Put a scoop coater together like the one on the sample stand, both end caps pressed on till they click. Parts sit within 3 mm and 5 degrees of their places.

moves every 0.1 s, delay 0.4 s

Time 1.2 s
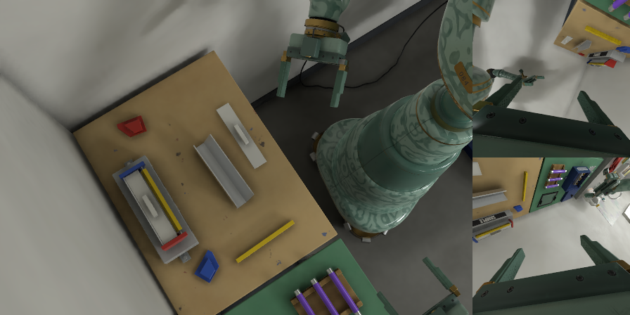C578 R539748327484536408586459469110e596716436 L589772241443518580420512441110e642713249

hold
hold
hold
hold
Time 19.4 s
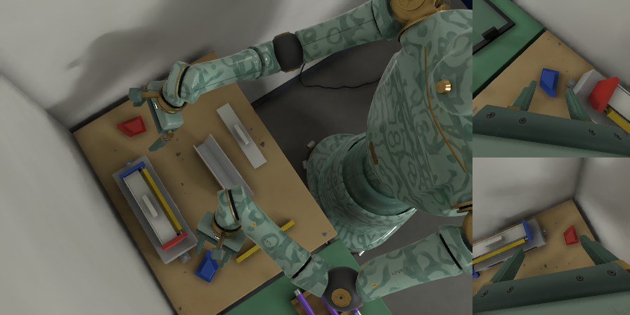C578 R445796332446582479463500593110e532782375 L484818255472582450413500549058e557773238

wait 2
L497510493
L494520486
L493524484
L493521486
L495517489
L497512492
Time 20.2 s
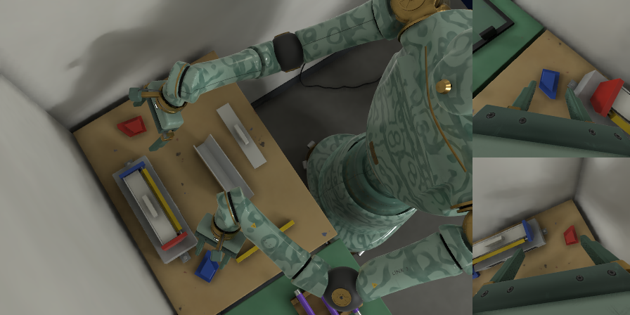C578 R445796332446582479463500593110e532782375 L483821253472582450413500549058e558773238

L499506496
hold
hold
hold
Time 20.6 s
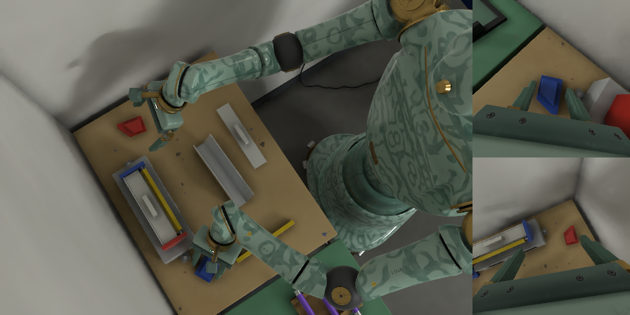C578 R445796332446582479463500593110e532782375 L481829247472582450413500549058e558775238

L500500500499500500500
L500500500499500500483
hold
hold
hold
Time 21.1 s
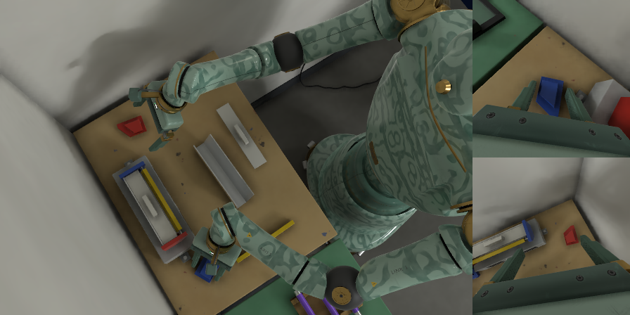C578 R445796332446582479463500593110e532782375 L480830246472582450413500549058e559775238

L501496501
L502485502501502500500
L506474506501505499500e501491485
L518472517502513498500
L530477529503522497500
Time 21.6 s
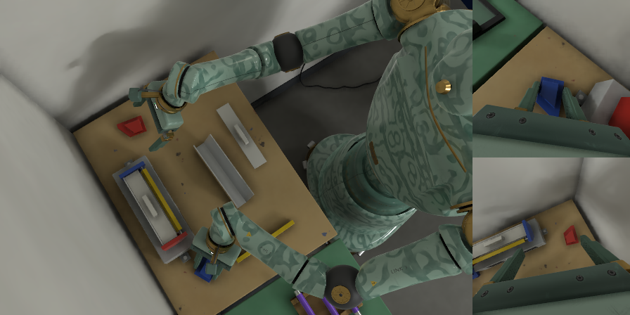C578 R445796332446582479463500593110e532782375 L480831246472582450413500549045e558775239

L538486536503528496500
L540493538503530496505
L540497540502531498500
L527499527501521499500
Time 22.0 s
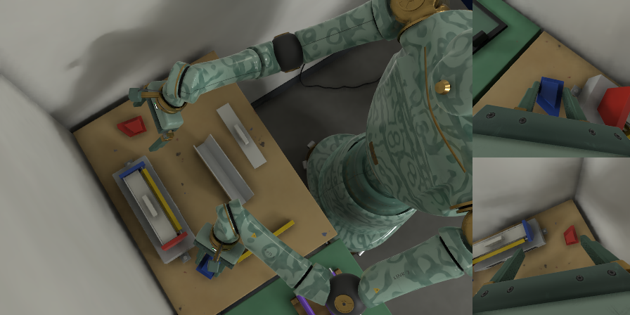C578 R445796332446582479463500593110e532782375 L483822250468583454418500557046e560773233

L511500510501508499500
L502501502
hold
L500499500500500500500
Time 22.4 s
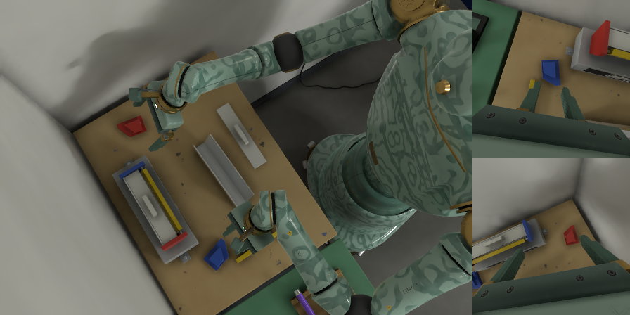C578 R445796332446582479463500593110e532782375 L499818266455585474450500586041e568776223

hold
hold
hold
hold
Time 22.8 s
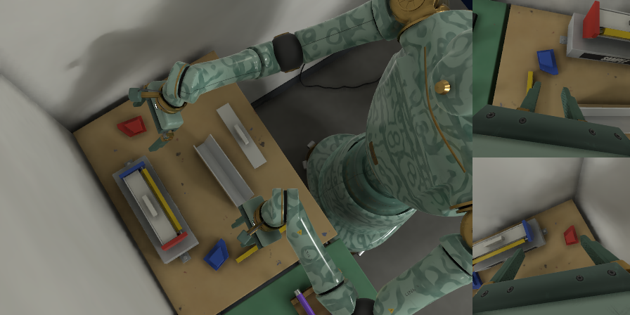C578 R445796332446582479463500593110e532782375 L502818268454586478456500590041e569776221

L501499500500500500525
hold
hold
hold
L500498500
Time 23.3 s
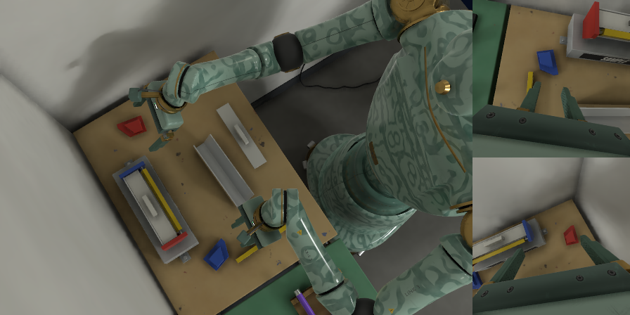C578 R445796332446582479463500593110e532782375 L502818268454586478456500590041e569776221

L498488498500498501500
L494480495499494501500
L484492487498486502500
L474512480497478503500
L472524477497476503500
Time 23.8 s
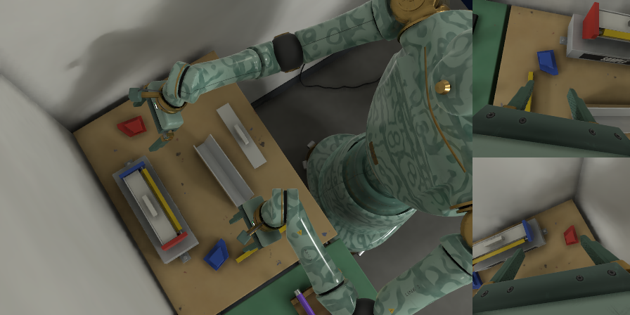C578 R445796332446582479463500593110e532782375 L502817268454586477456500590066e569776221

L475527478497479503500
L483527484498488503500
L491525490499495502500
L494520492
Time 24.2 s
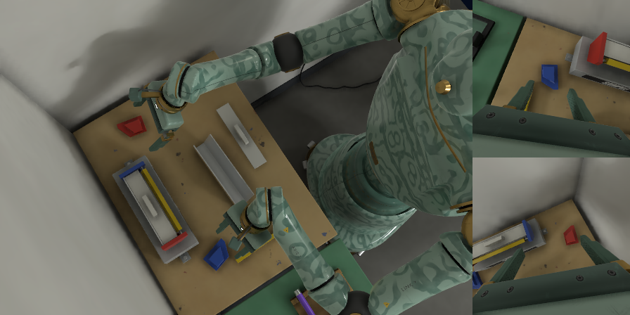C578 R445796332446582479463499593110e532782375 L495816263457584467440500580066e565774225

L495514494
L498507497
hold
hold
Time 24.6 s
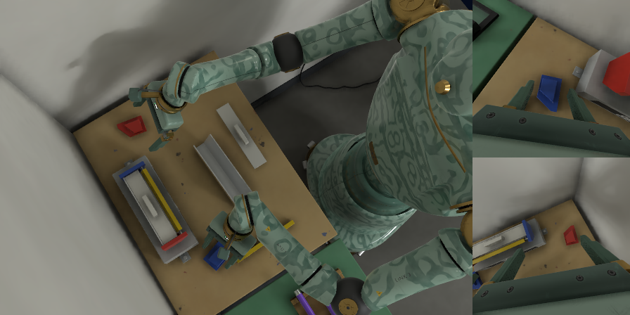C578 R445796332446582479463499593110e532782375 L487828255463582456424500565066e562777232

hold
hold
L500500500500500500475
hold
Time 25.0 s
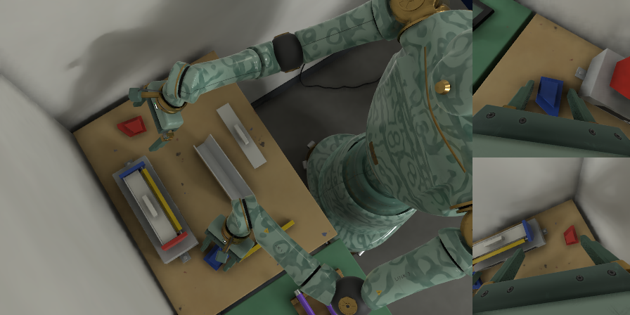C578 R445796332446582479463500593110e532782375 L486831254462582456424500565066e563778233

L500499500
hold
L500497500500501500500
L500486501500502500495
L500475503501505499500e498488491
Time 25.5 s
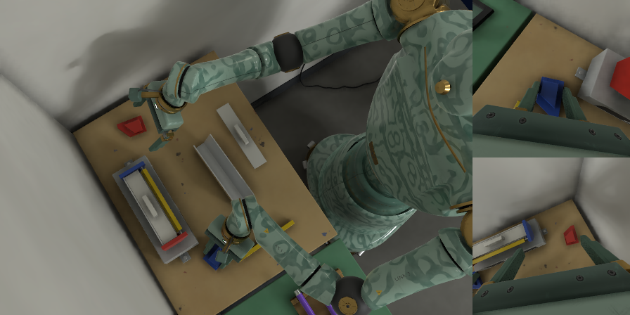C578 R445796332446582479463500593110e532782375 L486831254462582456424500566045e563778233

L499474510502515496500
L499480516503526494500
L499487520504532493500
L498491520504533493500
L498495521503533495500
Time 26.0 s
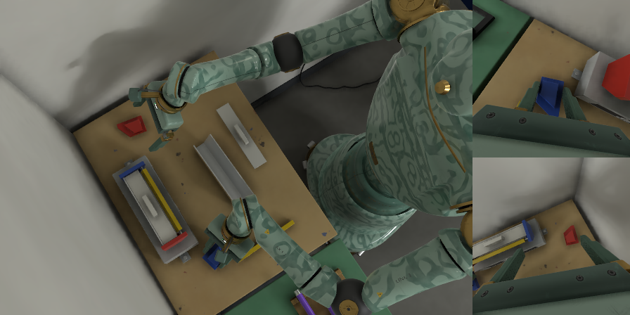C578 R445796332446582479463500593110e532782375 L486827255461582457426500567045e562776231

L499498521503534497500
L499499521503534500500
L499500520503534502500
L499505520503535504500
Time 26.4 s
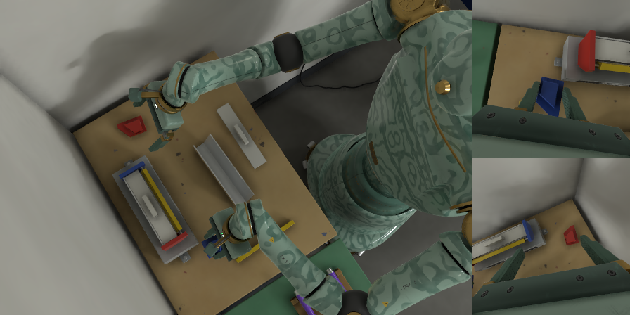C578 R445796332446582479463500593110e532782375 L485819262456588480462502592045e563772225

L499509520503534506500
L499512519503531508500
L499512516502527508500
L501514513501522506500
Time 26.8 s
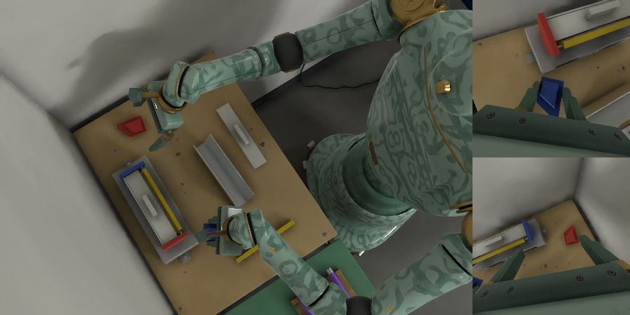C578 R445796332446582479463500593110e532782375 L484819271454589506510499599045e566772222

L501515509501515504500
L501515505501508502500
L500512502
L501507501
